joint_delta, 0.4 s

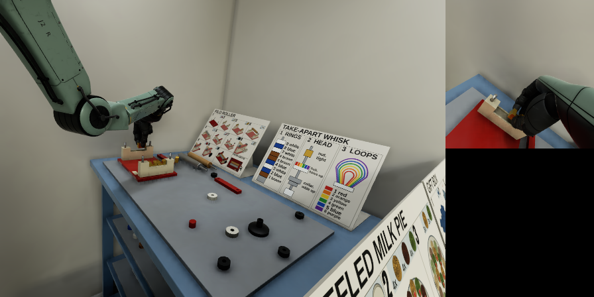R joints -29 24 80 36 -80 -59, 544 406 101, 3 10 -99, 3 99 10, 9, tips 20 41 149, 30 70 150, 8 69 150, -14 51 67. Torso joints 791. Base. Camera 123 -541 370, 68 69 -25, 73 -68 13

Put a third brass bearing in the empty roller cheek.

R525475485575547445491t500518494i499492497m500491495 B500500500
